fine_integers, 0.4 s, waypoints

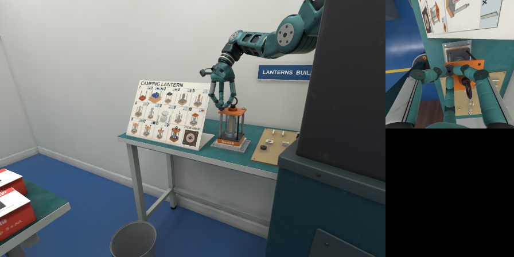R 222 495 186, 1 0 -100, 94 -34 1, 17, tips 0 -16 153, 15 9 152, -14 8 152. Base. Camera -408 41 370, 66 66 -35, 70 -72 -2
22186,49495,18602,25696,18000,119,1691,0,-1649,15250,1479,854,15196,-1446,835,15247,0,0,0

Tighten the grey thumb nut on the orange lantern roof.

22097,49550,17834,22114,22352,48,1676,0,-1701,15255,1440,831,15187,-1408,871,15250,1,1,1
